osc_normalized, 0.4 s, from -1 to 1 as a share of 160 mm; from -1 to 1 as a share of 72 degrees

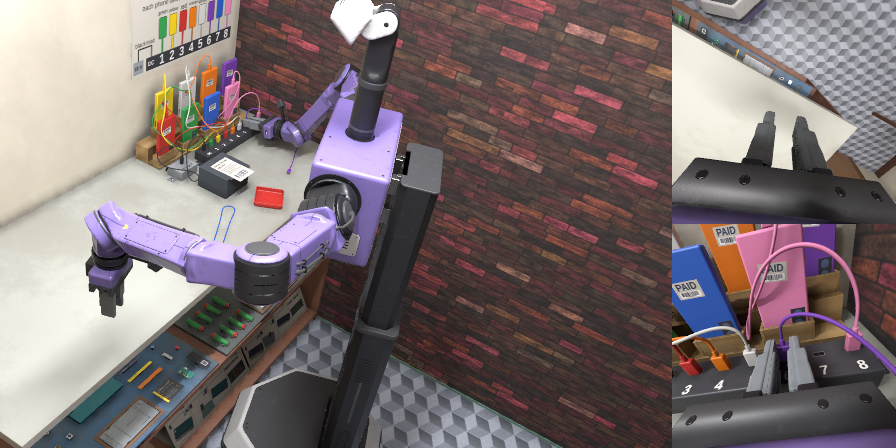R 471 -705 54, 93 -32 -20, -32 -95 0, 15. L 450 420 200, 0 0 -100, 0 100 0, 24. Base. Camera 5 1332 1215, 3 -80 -59, -97 -17 18

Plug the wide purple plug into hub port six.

[0.000, 0.000, 0.006, 0.000, 0.000, 0.000, 0.36, 0.000, 0.000, 0.000, 0.000, 0.000, 0.000, 0.49, 0.000, 0.000, 0.000]
